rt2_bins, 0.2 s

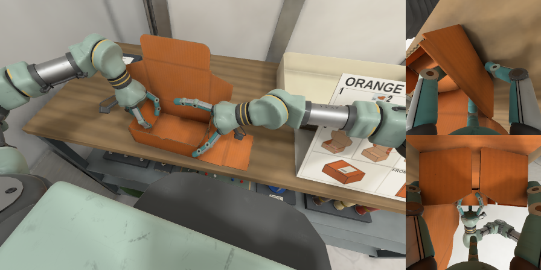R 412 161 926, -5 86 -50, -88 20 43, 142, tips 0 -93 140, 83 50 138, -78 45 142. L 416 336 876, 1 -26 -96, -3 96 -26, 51, tips 0 33 147, 28 -18 146, -27 -18 146. Base. Head 19 55. Camera 93 24 1363, 54 18 -82, 32 -95 0

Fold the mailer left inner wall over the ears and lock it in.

0 128 128 128 128 128 128 0 128 128 128 128 128 128 128 128 128 128 128 128 128 128 128 165 128 128 128 128 129 128 128 128 128 128 128 128 128 128
